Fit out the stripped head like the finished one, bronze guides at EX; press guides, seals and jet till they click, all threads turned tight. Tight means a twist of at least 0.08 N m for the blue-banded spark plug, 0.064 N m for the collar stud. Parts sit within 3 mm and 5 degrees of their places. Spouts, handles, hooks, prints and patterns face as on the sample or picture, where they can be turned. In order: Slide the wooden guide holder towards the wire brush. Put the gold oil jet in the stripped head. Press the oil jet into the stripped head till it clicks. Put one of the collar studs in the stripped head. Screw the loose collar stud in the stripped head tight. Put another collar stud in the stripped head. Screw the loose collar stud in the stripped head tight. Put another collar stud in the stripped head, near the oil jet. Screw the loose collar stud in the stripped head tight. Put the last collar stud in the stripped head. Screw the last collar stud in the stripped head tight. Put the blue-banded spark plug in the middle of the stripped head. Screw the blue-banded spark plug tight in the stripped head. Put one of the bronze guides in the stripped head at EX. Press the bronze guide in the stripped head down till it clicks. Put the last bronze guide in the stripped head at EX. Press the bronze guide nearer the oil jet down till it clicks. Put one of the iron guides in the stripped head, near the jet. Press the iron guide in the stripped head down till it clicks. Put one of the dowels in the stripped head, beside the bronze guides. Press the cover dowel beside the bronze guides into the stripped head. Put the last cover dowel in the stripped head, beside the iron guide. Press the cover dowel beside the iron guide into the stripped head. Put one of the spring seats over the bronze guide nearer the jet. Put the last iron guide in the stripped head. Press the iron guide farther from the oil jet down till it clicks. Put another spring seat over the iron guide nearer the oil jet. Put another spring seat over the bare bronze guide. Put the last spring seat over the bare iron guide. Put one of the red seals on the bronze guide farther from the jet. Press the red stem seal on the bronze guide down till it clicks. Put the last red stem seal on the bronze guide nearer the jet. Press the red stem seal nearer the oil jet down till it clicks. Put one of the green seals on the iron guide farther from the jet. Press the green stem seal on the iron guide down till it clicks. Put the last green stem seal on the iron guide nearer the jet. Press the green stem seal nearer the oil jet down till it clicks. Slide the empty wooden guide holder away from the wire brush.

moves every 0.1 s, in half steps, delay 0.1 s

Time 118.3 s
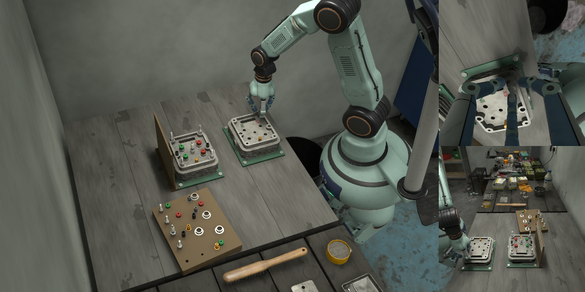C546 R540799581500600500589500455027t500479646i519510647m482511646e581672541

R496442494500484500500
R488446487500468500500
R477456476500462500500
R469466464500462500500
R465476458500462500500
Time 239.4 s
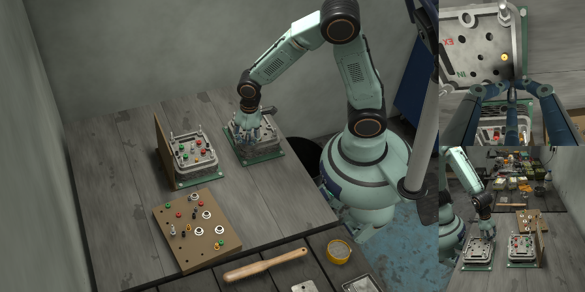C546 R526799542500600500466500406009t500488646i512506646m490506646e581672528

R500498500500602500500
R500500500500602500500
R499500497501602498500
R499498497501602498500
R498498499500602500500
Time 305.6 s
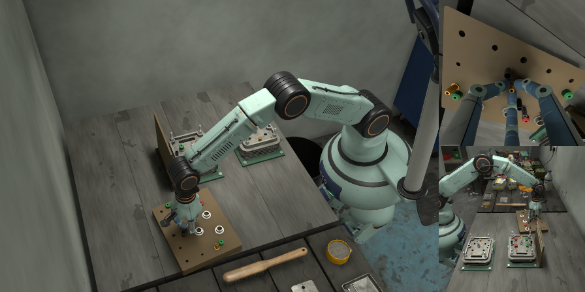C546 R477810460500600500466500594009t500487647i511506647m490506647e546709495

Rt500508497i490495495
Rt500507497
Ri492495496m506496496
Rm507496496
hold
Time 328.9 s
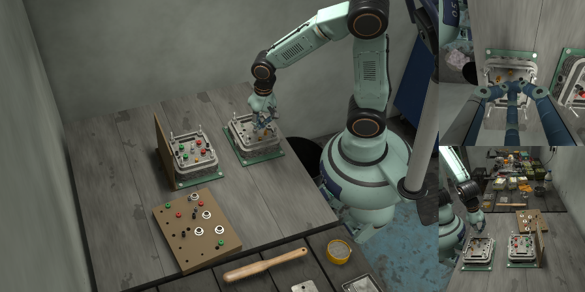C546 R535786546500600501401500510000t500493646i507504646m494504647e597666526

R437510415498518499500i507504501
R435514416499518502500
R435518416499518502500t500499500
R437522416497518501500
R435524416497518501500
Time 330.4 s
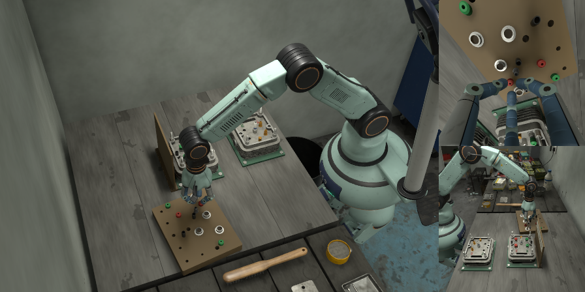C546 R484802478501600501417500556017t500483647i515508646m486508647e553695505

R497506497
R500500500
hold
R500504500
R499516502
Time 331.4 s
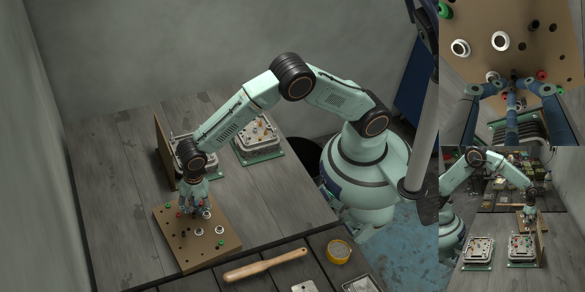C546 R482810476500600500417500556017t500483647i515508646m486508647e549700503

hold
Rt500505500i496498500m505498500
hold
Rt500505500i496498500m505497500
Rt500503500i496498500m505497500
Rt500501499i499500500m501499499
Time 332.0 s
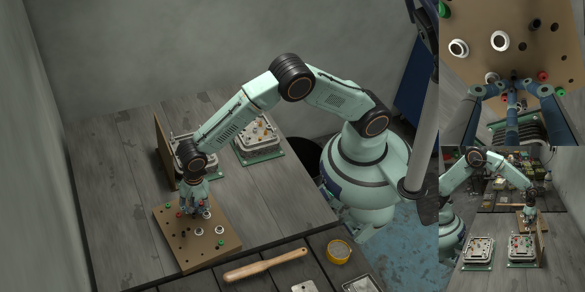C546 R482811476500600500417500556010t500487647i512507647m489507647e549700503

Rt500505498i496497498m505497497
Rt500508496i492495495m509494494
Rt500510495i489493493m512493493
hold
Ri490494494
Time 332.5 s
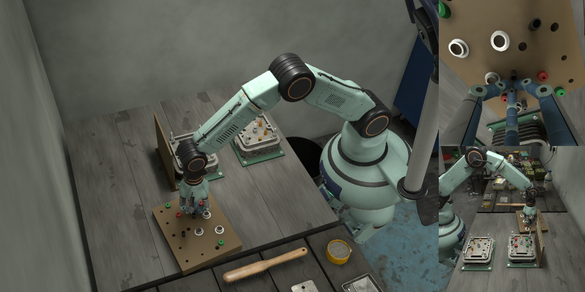C546 R482811476500600500417500556007t500488647i510506646m490506647e549700503

Rt500507497i492495496m509495495
Rt500506497i494496496m508496495
hold
R500498500t500506497m508496496
R500486500
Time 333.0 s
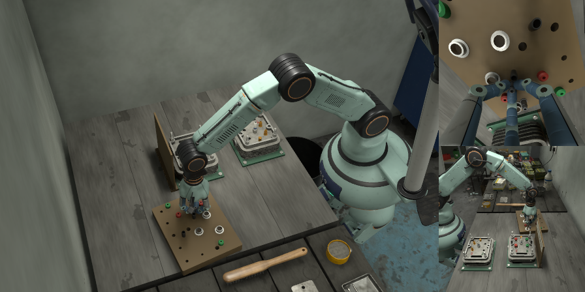C546 R482811476500600500417500556007t500488646i510506646m490506646e549700503

R500468500
R500450500
R502440505
R516442526500498500500
R530448549500496500500
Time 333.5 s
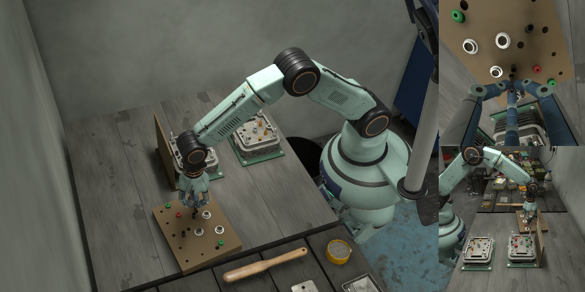C546 R482801477500600500417500556007t500488646i510506646m490506647e553696504

R542458568500492500500
R549470582501490498500
R553478588501490498500t500507497i492495496m509494495
R554480586500488500500t500508496i491494495m510494494
R554480586500488500500i490494495m511493494
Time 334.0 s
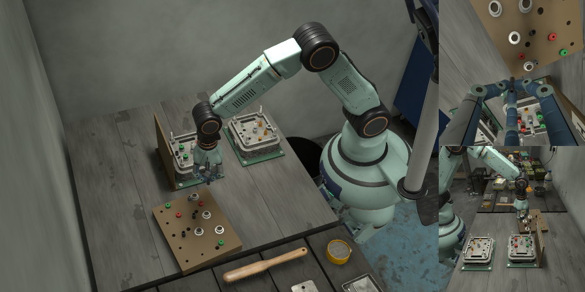C546 R494790496500600500413500550007t500488646i510506646m490506647e565682514

R552480585501490498500
R552482585501490498500
R552482585501488498500m511494494
R553480584501488498500
R554480586503488499500
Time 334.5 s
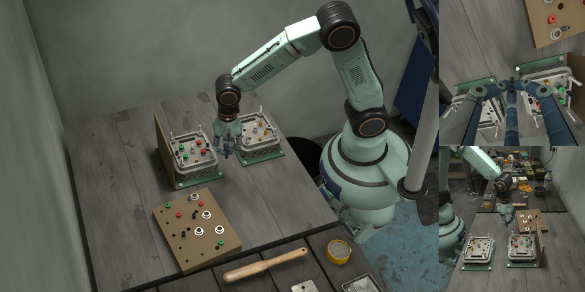C546 R509785520500600499408500540007t500489646i510506646m490506647e579673523

R553482588503490499500
R552486585501490498500
R548496579501488498500
R544510574502488501500
R531540551502492501500
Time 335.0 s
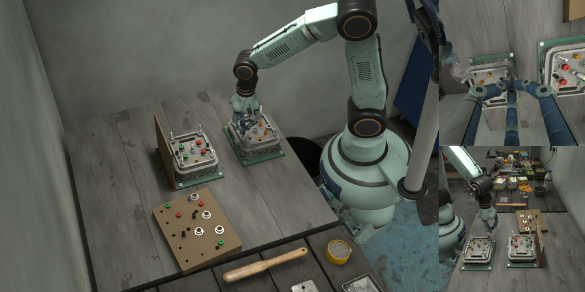C546 R523782543500600499404500529007t500489646i510506646m490506647e591668527

R519564529503494499500
R506562513
R500548504
R500526500500500500500
Rt500506497i494495496m508497495
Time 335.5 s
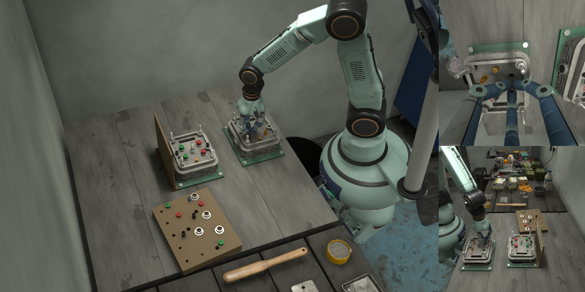C546 R528795551500600500403500525007t500489646i510506646m490506647e584670530

hold
hold
R503502499502500501500m508496496
R503504499504500501500
R501504498
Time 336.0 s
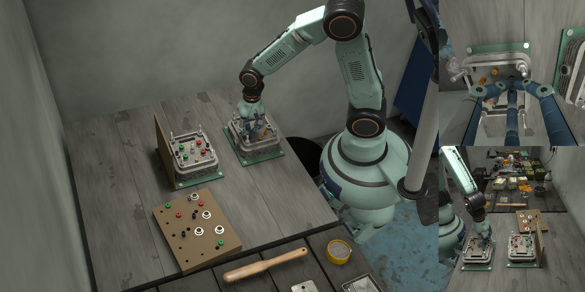C546 R528796551500600500403500525007t500489646i511506646m491506646e584671530

R500504500
R500506500
R500506500
hold
hold
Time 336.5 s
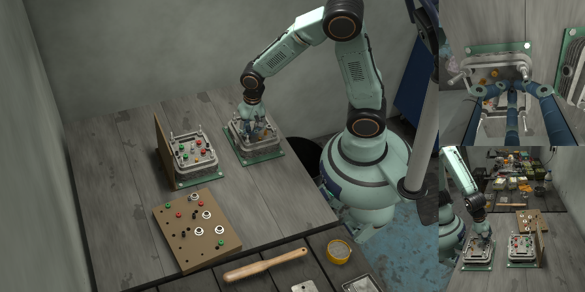C546 R528798551499600502403499525007t500489646i511506646m490506646e583671530

hold
R500510500t500508496i491494495m511494494
R500518500i490494494m511493494
R499518502t500509496
R500512500
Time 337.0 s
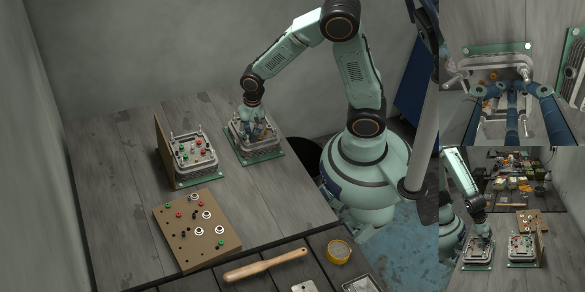C546 R528800551500600502403499525007t500489646i510506646m491506646e581671531

R500510500
R500508500t500506497i492495496m509495495
Rt500502499i497498499m503498499
Rt500499500i501500500m499501500
Rt500497500i503501500m497502500
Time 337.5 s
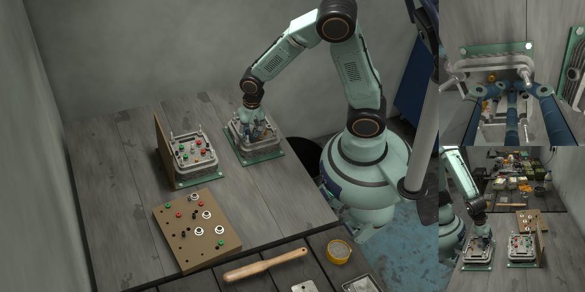C546 R528802551499600502403499525008t500488647i511506646m490506647e579672531

Rt500497500i503501500
hold
Ri500501500m498501500
Rt500499500
Ri500501500
R500490500
R500478500i501500500
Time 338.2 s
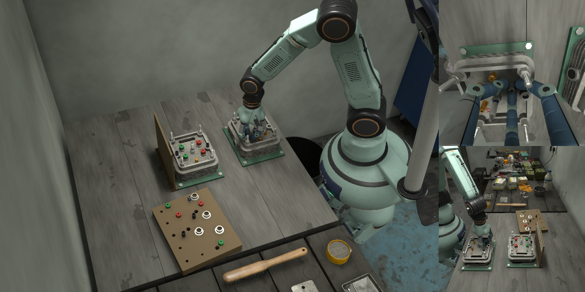C546 R528802551499600502403499525015t500484647i513508646m486508647e580672531

R500474500498500499500
R498478499496500499500
R497488501
hold
hold
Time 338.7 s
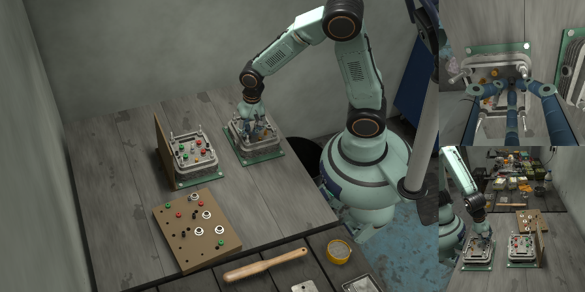C546 R528797551500600500403500525016t500484647i514508646m486508647e583671530

Rt500505500i496498500m504497500
hold
Rt500505500i496498500m504497500
Rt500505500i496498500m505497500
Rt500505500i496498500m505497500
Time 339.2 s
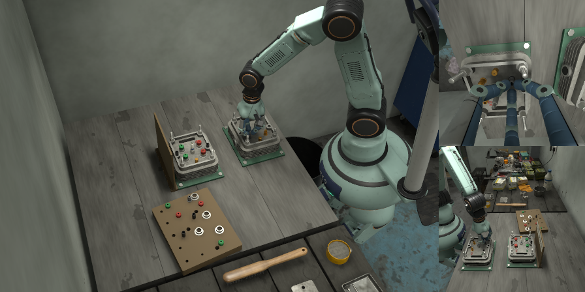C546 R528797551500600500403500525007t500489647i510506646m490506647e583671530

Rt500505500i496498500m505497500
Rt500504500i496497500m504498500
R500504500t500502499i497498500m502499499
R500508500t500506497i495496497m507496496
R500512500i494496496
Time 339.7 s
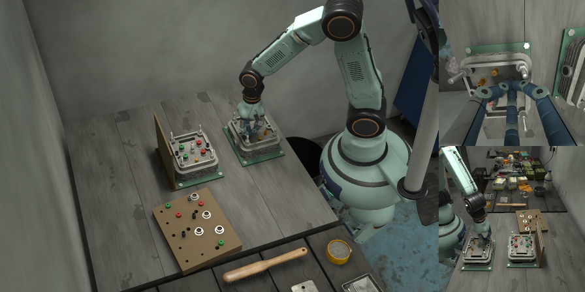C546 R528798551500600500403500525000t500493648i507505648m493504648e583671530

R500514500
R500518500t500507497i492495495m509494495
R500524500t500508496i491494494m510494494
R500526500i491494495
R500530500t500508496i490493494m511493494
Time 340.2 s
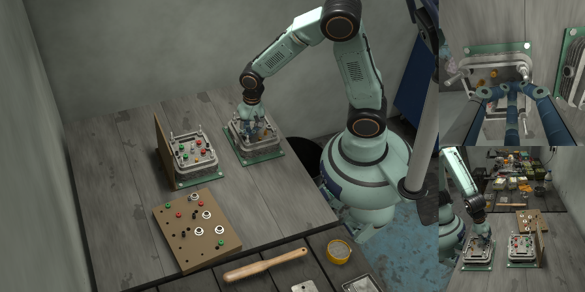C546 R528799551500600500403500525000t500496646i506504646m495503646e582671531

R500532500t500509496i488493493m512492493
Rt500510495i487492492m513492492
Rt500511495m514491491
Rt500512494i485491491m515490490
R500526500i484490490m516490490
R500496500t500513493i484490489m517489489
R497462497
R491436486
R486436471
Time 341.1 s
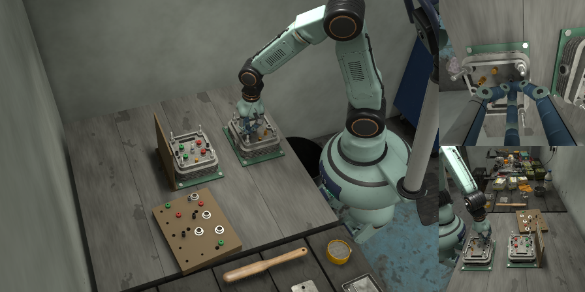C546 R527793550500600500403500525000t500496646i506504647m495503647e584670530

R467462444t500507495i489493492m511493491
R449490417t500495499i501500498m498500497
R443508406t500487500i509505500m490505499
R444514404t500487500i510505500m489506500
R445518405m491505501
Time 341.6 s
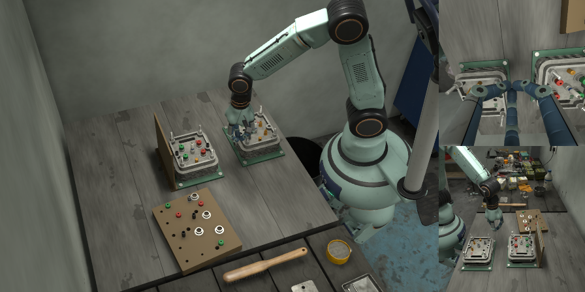C546 R516788531500600501403500525008t500487646i510506646m490506645e585670526

R445522405i504502501
R444524404
R443524406
R444524404
R444524404
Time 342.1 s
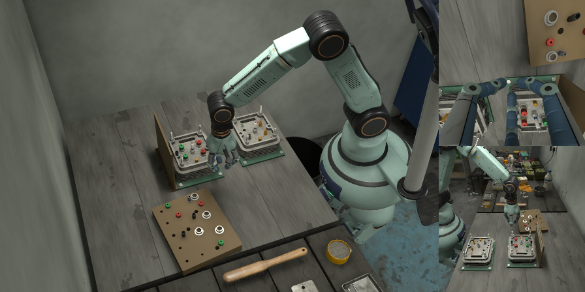C546 R501793505500600500403500525022t500481646i516509647m483510646e570678518

R444524404
R443524406
R444526409
R449528413
R460528432
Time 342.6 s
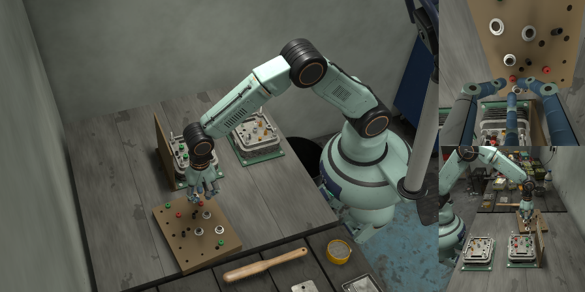C546 R486800479500600500403500525022t500481646i516509647m483510646e556691507

R474524457
R487514480
hold
R500502500500500500500
hold
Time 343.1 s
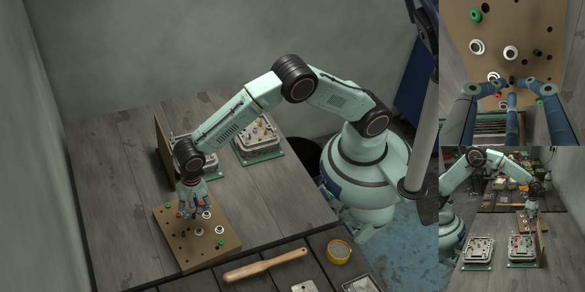C546 R481804470500600500403500525022t500481646i516509647m483510646e550700501

hold
R501512503
R501524503
R500528500
R500522500
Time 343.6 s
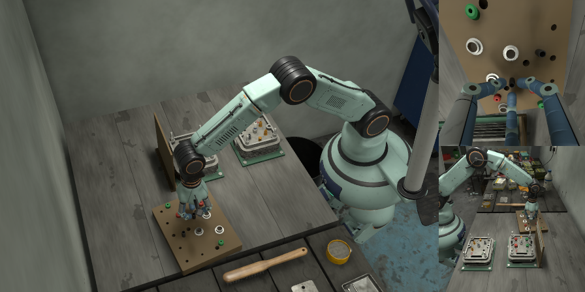C546 R481807471500600500403500525022t500481646i516509647m483510646e550701501

hold
R500502500
Rt500504500i495497500m504498500
hold
Rt500504500i495497500m504498500
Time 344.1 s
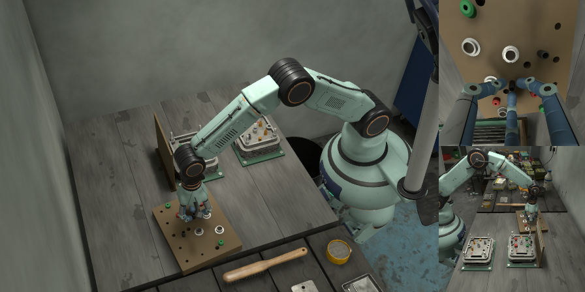C546 R481809470500600500403500525019t500482646i515508647m485509647e549702500

Rt500504500i495497499m504497500
Rt500504500i495497499m504497500
Rt500504500i495497500m504497500
Rt500501500i498499499m502499499
Rt500504498i494497496m506497496
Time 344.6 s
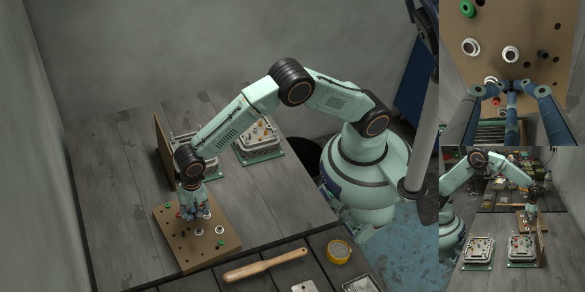C546 R481809470500600500403500525009t500487647i509505648m489506648e549702500

Rt500506496i492495494m509495494
hold
Ri493496496m508496496
hold
hold
